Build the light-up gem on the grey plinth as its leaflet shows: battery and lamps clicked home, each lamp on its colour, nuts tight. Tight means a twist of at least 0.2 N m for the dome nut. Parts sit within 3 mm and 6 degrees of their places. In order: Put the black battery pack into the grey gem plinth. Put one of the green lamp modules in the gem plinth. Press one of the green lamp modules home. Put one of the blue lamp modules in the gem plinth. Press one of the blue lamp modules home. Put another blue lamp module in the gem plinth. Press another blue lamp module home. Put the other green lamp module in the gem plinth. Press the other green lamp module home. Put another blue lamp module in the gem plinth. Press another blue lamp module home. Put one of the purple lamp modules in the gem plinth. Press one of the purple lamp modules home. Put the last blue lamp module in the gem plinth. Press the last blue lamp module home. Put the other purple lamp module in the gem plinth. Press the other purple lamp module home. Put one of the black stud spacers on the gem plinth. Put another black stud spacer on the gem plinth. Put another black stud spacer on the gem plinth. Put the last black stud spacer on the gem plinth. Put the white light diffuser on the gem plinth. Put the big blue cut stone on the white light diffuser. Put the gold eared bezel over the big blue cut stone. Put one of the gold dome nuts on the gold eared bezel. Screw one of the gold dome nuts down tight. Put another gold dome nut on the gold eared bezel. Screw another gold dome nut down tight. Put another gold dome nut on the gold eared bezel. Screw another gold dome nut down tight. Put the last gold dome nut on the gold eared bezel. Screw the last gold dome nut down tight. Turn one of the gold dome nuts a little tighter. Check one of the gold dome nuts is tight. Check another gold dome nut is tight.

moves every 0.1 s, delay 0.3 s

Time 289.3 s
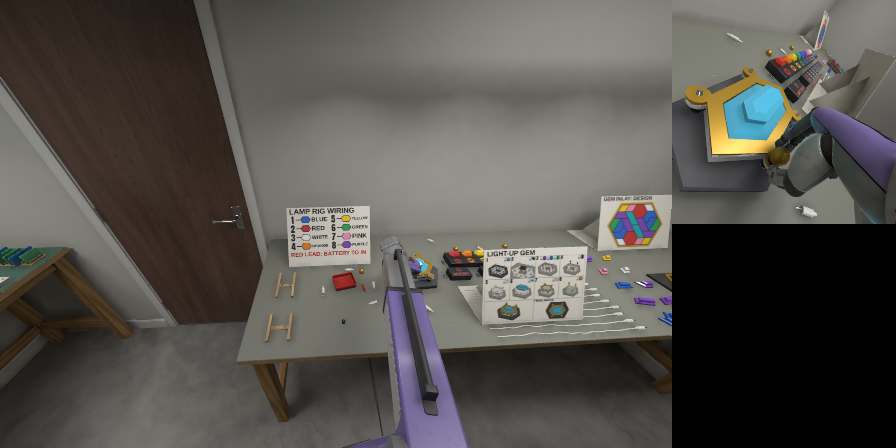C535 R577692425500600499596500528027t517525622i524567623m506568623r492529565l483530556e548639391

R501498499502442500500l500501504
R502499500502442501500t499500500r499501503l500501502
R502499500501442501500r500501503l500501502
R501498500501442501500l500501502
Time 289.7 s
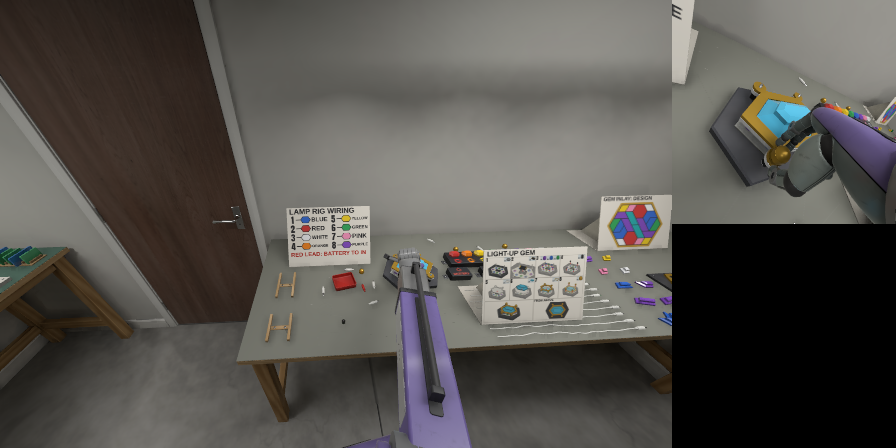C535 R577692424501600498550501587029t516525622i524569623m506569623r492529573l482531565e558638376

R501498500501442501500r500501502l500501502
R501498500501442502500r500502502l500500504
R501499501500442502500l500500504
R500499501500442501500
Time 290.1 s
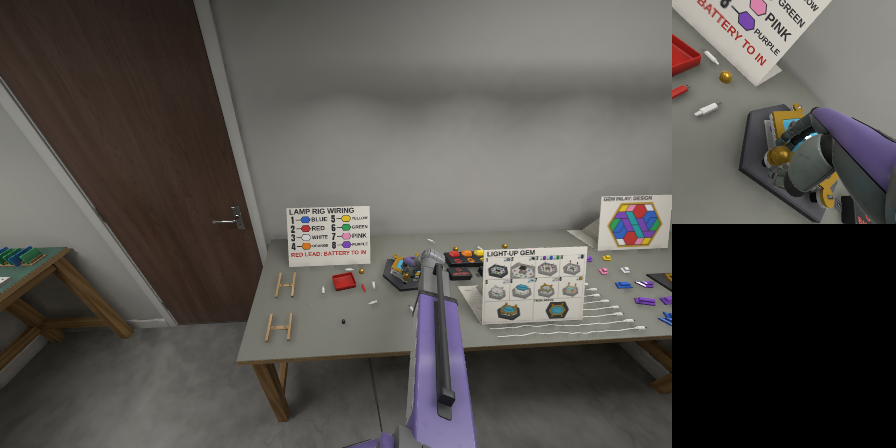C535 R577692424502600499476501597029t515525622i524569623m506569623r492530576l482532567e575638375

R500499501499441501500
R500498500499445501500
R500498500499463501500
R500499500499483501500
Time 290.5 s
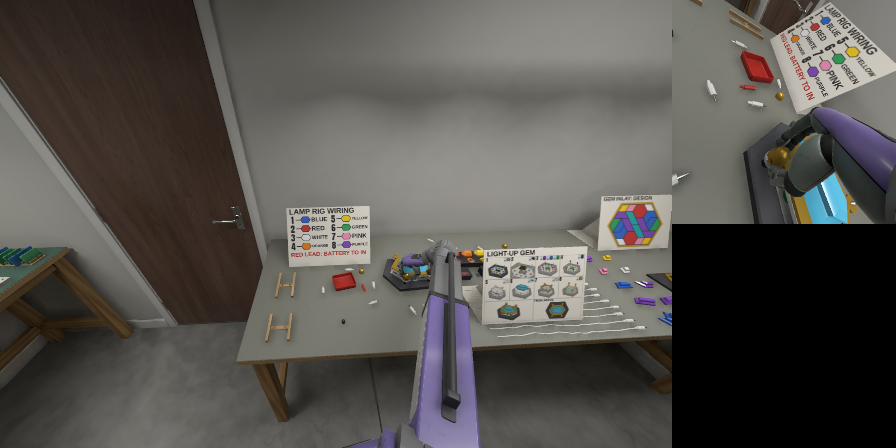C535 R577692424502600501416501554029t515525622i524569623m506569623r492532578l482532570e590638387

hold
hold
hold
Rt500504500i499497500m500497500
